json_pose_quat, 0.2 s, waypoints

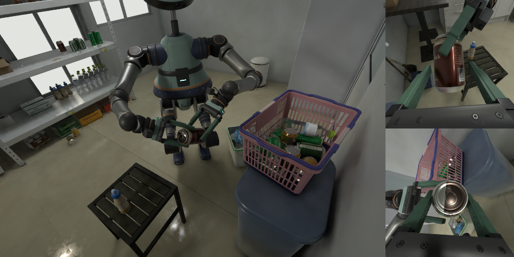R 604 -34 830, 13 90 -41, 26 -43 -87, 66. L 579 -2 826, 44 -75 -50, -85 -52 3, 80. Camera 1131 -57 1297, -77 6 -63, 15 98 -9
{"right": {"position": [0.604, -0.034, 0.830], "rotation": [0.529, -0.836, -0.075, -0.125], "gripper": 0.066}, "left": {"position": [0.579, -0.002, 0.826], "rotation": [0.257, 0.759, -0.416, 0.431], "gripper": 0.080}}

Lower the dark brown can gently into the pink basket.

{"right": {"position": [0.603, -0.034, 0.831], "rotation": [0.531, -0.835, -0.075, -0.124], "gripper": 0.061}, "left": {"position": [0.592, -0.021, 0.812], "rotation": [0.256, 0.758, -0.416, 0.432]}}
